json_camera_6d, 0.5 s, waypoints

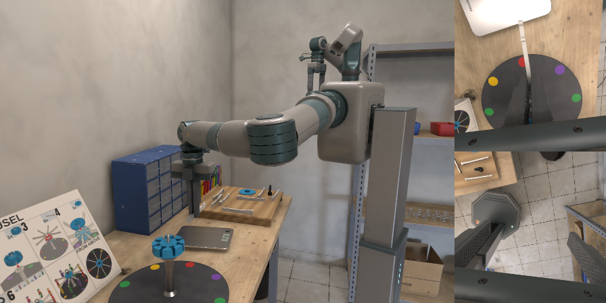R 467 -296 1619, 0 98 19, 63 -15 76, 128. L -104 196 973, 1 98 20, 96 5 -29, 5. Base. Camera 571, 0 -98 -19
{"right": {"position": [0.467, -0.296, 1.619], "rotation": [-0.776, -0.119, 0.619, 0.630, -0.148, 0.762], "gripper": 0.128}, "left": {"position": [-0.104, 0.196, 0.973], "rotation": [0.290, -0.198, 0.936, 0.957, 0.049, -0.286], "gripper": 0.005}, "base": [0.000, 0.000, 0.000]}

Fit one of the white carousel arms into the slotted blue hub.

{"right": {"position": [0.467, -0.296, 1.619], "rotation": [-0.776, -0.119, 0.619, 0.630, -0.149, 0.762], "gripper": 0.128}, "left": {"position": [-0.145, 0.210, 0.905], "rotation": [0.267, -0.183, 0.946, 0.964, 0.052, -0.262], "gripper": 0.000}, "base": [0.000, 0.000, 0.000]}
